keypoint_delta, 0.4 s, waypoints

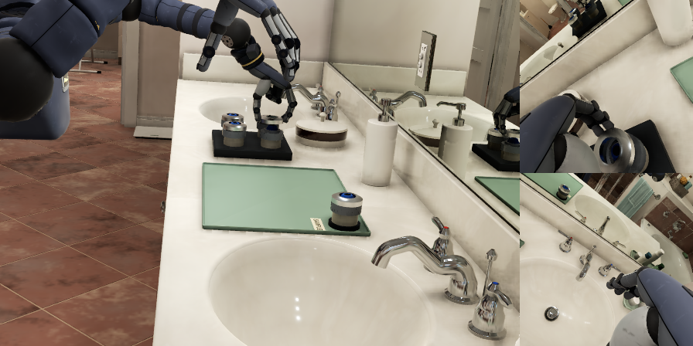R -7 162 1024, 0 100 0, 100 0 -1, 96, tips 15 -12 123, 21 106 124, 4 106 125, -13 107 122, -28 104 102. L 63 397 1779, 0 100 0, -97 0 -26, 52, tips 15 -11 124, 24 -77 125, 6 -78 125, -10 -42 57, -22 -41 52. Base. Camera 497, 2 29 96, 100 -8 0

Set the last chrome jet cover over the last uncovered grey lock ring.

R500500500 L503515500514501503485501496t501493500i500504500m500504499r500501500l501500500 B500500500
